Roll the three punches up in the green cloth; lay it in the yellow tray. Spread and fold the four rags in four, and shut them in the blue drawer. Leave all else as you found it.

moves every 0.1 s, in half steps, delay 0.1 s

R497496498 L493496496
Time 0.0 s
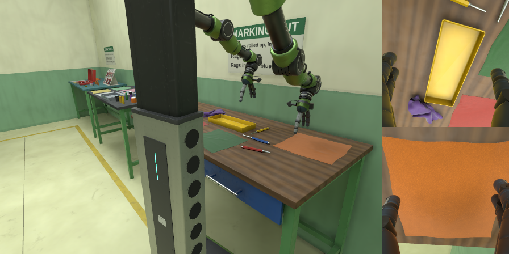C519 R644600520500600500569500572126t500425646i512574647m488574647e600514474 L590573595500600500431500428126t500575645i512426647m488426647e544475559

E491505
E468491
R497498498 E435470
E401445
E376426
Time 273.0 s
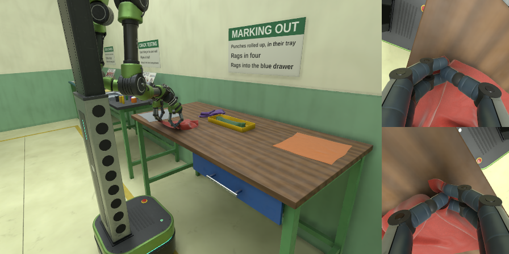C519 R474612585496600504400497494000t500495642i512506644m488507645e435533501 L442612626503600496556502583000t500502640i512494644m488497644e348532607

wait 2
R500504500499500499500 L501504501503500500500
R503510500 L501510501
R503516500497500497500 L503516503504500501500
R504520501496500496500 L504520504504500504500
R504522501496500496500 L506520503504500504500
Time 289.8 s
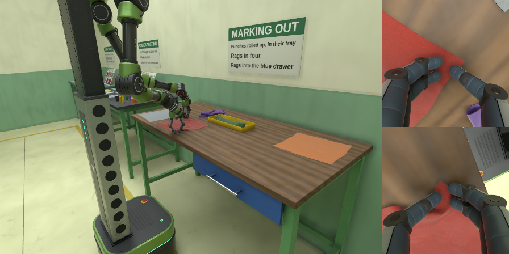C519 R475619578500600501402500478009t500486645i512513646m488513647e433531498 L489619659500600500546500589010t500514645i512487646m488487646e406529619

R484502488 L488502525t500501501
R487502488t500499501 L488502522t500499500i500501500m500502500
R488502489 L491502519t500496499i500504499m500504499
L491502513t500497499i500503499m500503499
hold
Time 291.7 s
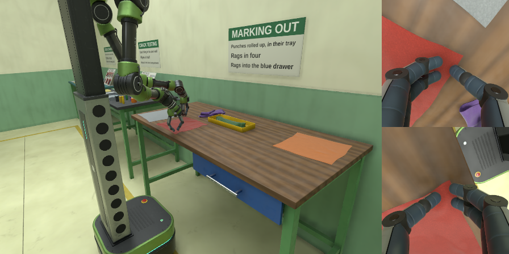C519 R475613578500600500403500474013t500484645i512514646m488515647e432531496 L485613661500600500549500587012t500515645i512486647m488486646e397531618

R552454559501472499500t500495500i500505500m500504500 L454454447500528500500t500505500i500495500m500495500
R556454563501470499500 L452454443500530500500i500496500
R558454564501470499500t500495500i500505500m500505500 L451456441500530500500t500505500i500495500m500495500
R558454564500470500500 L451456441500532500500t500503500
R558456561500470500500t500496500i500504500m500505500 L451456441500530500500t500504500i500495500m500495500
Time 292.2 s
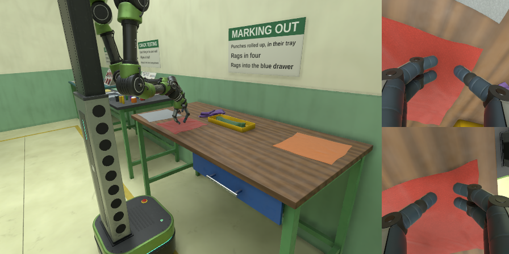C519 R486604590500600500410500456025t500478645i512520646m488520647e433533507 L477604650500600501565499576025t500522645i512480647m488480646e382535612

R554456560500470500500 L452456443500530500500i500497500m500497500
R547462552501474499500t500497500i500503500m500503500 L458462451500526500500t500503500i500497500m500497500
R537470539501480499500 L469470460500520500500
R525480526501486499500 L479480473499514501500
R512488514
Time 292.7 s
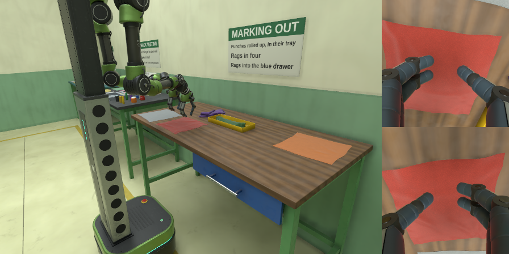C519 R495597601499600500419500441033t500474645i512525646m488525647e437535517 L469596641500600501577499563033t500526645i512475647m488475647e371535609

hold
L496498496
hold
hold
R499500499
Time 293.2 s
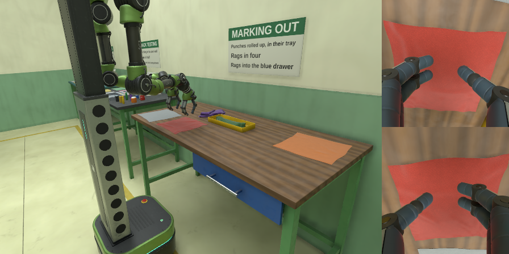C519 R496596602500600501421500439034t500474645i512525646m488525647e438535517 L468596639500600500579500561034t500526645i512475647m488475647e370535608

R499506499 L499506501
R500518497 L499518501
R500534494t500499500i500501500m500501500 L497534503t500501500i500499500m500499500
R501552493 L493552505499500499500
R501564493499500499500i500502500 L493566507t500501500i500498500
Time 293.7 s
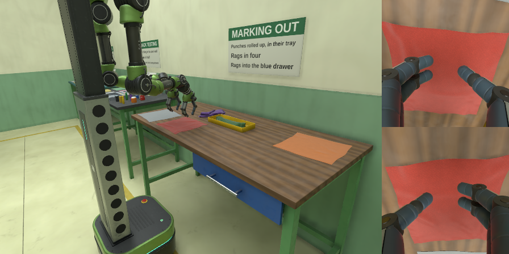C519 R497600602500600501421500439035t500473645i512525646m488525647e438535518 L468600640500600500579500561035t500527645i512475647m488474647e370535609

R501572493i500501500m500501500 L490574507t500501500m500499500
R501572493t500499500i500501500m500501500 L492572509t500501500m500499500
R501568493m500501500 L492568509
R500556494 L495558506
R500542494 L496544502
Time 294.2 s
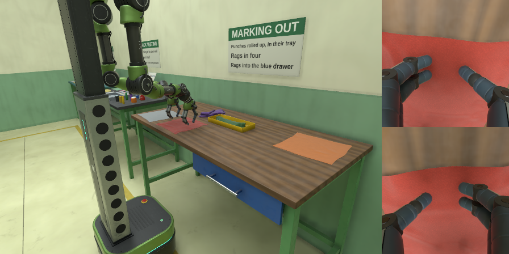C519 R497614601500600500421500439037t500472645i512527646m488527647e439535519 L466614642500600500579500561037t500528645i512473647m488473647e372535609

R498530496 L497530500
R499520499 L497520500
R499514499 L499512499
hold
L499502499
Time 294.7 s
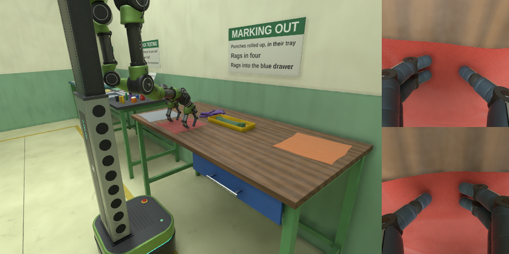C519 R497619601500600500421500439037t500472645i512527646m488527647e440535520 L466619642500600500579500561037t500528645i512473647m488473647e373535609

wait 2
R499500499 L499500499
R499502499 L499502499
R499504499 L499504499
R499506499 L499506499
L499506499
R499506499
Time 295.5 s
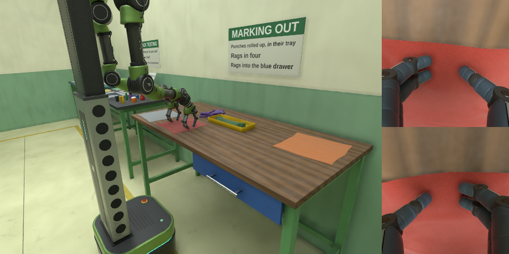C519 R497619601500600500421500439037t500472645i512526646m488527646e440535521 L466619642500600500579500561037t500528645i512473647m488473647e374535609

Rm500501500
hold
Ri500501501 Lm500499500
Rt500500501
Rm500501501
Ri500501501 Lt500501500
hold
R499506499t500502499i500499500m500499500 Lt500498500i500502500m500501500
Rt500507498i500495499m500495499 L500504500t500493498i500505499m500505499
R499504499t500510497i500492498m500493498 Lt500488497i500509498m500509498
R500504500t500509498m500493499 Lt500488497i500510498m500510498
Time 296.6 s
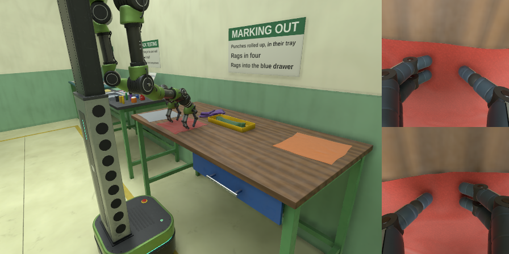C519 R497619601500600500421500439032t500476645i512525646m488525646e440535521 L466619642500600500579500561032t500524644i512475646m488475646e374535609

Rt500511497i500491498m500491498 Lt500488497i500511498m500510498
Ri500493499 L500502500
R500502500t500504500i500496500m500495500 L500502500t500498500i500503500m500503500
Rt500499501i500499501m500499501 L500502500t500502502i500500501
R500502500t500497502 L497504500t500504503i500498502m500499502
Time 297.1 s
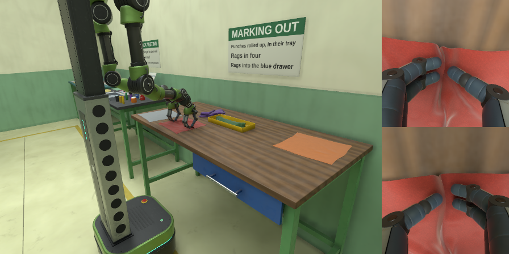C519 R497620601500600500421500439011t500488642i512515644m488516644e440535521 L467620642500600500579500561009t500512642i512486644m488486644e374535609

R500504500t500497502i500501502 Lt500504502m500498502
Rt500497502i500502502m500502502
Lt500502501
Rt500498501i500502501m500502501 L500504500t500502501i500497501m500497501
R500504500t500497501i500503501m500503501 Lt500504502i500495502m500496502
Rt500495501i500504501m500504501 Lt500506502i500494502m500494502
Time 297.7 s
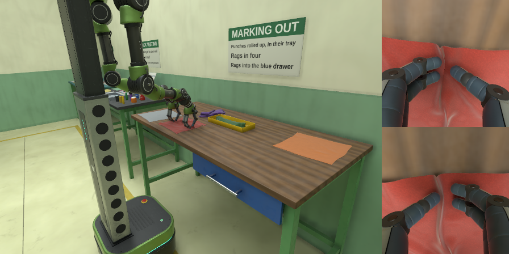C519 R498619601500600500421500439015t500484644i512516645m488516645e440535521 L467619642500600500579500561012t500515644i512486645m488486645e374535610

Rt500494501i500505501 Li500494502
Rt500494501m500504501 Lt500507502i500493502m500494502
Rt500495501i500505502m500505502 Li500493502m500493502
Rt500495501i500505502 Lt500507501i500493502
Ri500505502m500505502 L497504500500500500500i500493502m500493502
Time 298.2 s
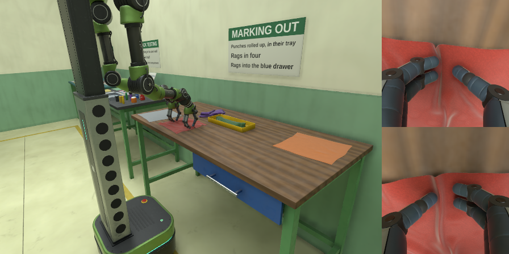C519 R498619601500600500421500439022t500479645i512519646m488518646e440535521 L467619642500600500579500561021t500519645i512482646m488482646e374535610

Rt500501500i500501501m500501501 Lt500501500i500498501m500498501
R499506499t500507498i500497499m500496499 Lt500497499i500501500m500501500
Rt500512496i500493498m500493498 Lt500491498i500505499m500505499
R499504499t500513496i500492498m500491498 L497504500t500487496i500508498m500509498
Rt500514495i500489497m500489497 Lt500483493i500512496m500513496
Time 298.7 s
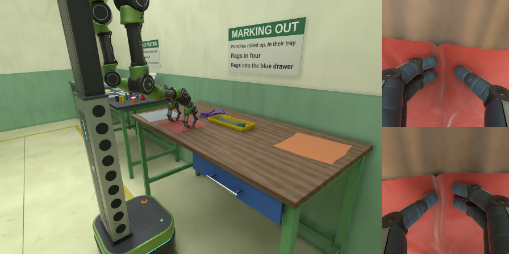C519 R498620601500600500421500439012t500485643i512515645m488515645e440535522 L467619642500600500579500561018t500518644i512483645m488483646e374535610

R501502501 Lt500485494i500512496m500512496
Rt500505499i500495499m500495499 L501502501t500492497i500507498m500507498
R500502500t500499502i500499501m500499501 L500502500t500499501i500503500m500502500
R499504499t500497503i500501502m500501502 Lt500502502i500500501m500500501
Rt500496503m500502502 L499504499t500503502i500499501m500499501
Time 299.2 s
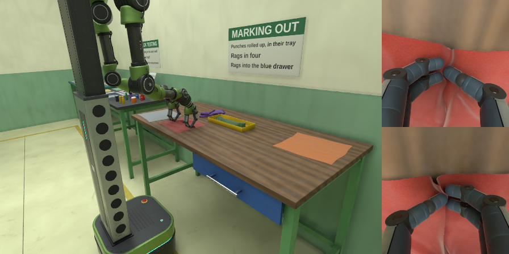C519 R498620601500600500421500439000t500493641i512509644m488508644e441535522 L467620642500600500579500561000t500507641i512490644m488491644e375535610

Rt500496502i500502502 Lt500504502i500498501m500498501
Rt500497502 Lt500504502
Rt500497502i500503502m500503502 Li500497502m500497502
Rt500496502 Lt500503502i500496502m500496502
Lt500501501i500498502m500498502
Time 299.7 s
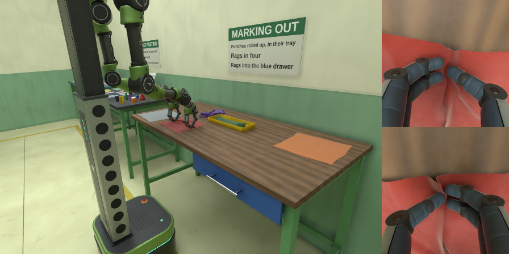C519 R498619602501600500421500439001t500491644i512509645m488508645e441535522 L467620642501600500579499561005t500511644i512489645m488490645e375535610

R500506497t500495502i500504502m500504502 Lm500498501
Rt500494502i500505502m500506502
L500506500t500501501
R497506497t500496502i500503502m500504502 L500504500t500498500i500500501m500500501
R499506499i500503502 Lt500495499i500502500m500502500
Rt500500501i500501501m500500501 L500504500t500490496i500507498m500507498
R499506499t500506498i500496499m500495499 L501504501t500487493i500510496m500510496
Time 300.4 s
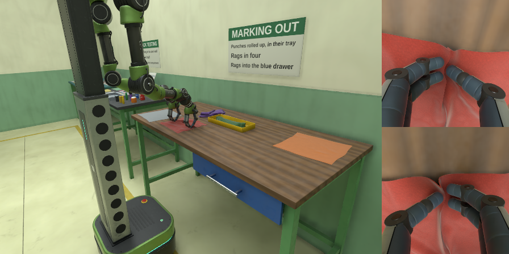C519 R498619602501600500421501439004t500489645i512510646m488510646e441535522 L467619642500600500579500561000t500508643i512491645m488491645e375535610

R499506499t500511495i500491497m500491497 Lt500489495i500509497
Lt500491496i500508497m500508497
R501502499t500513493i500489495m500489495 Lt500487493i500511495m500512495
R501504499t500515492i500488494m500488494 L499504501t500485492i500512495m500513495
Ri500488494 L500504503
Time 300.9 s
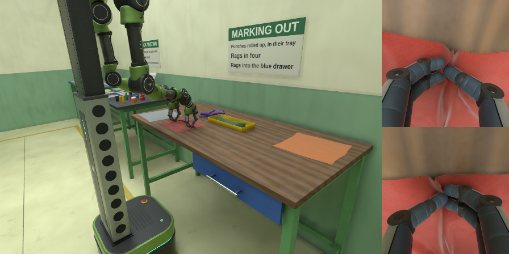C519 R499620602500600500421500439000t500495642i512506644m488505644e441535522 L468620643500600500579500561000t500507642i512492644m488491645e375535610

Li500512495
R499506499
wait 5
R499500499 L499498499
R499494499 L499492499
R499484499 L499484499
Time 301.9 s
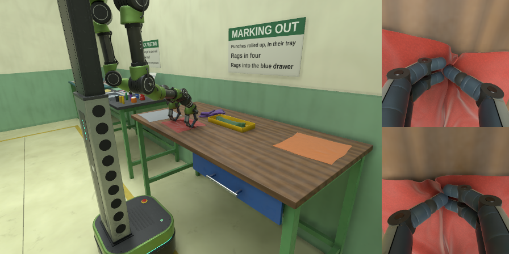C519 R499620602500600500421500439000t500495642i512506644m488505644e441535522 L468619643500600500579500561000t500506642i512493644m488492645e375535610

R499474499 L499474499m500513494
R499466499i500488495 L500466500i500512495
R501458501 L500458500
R506450505 L504450504
R510444507m500491496 L507444507
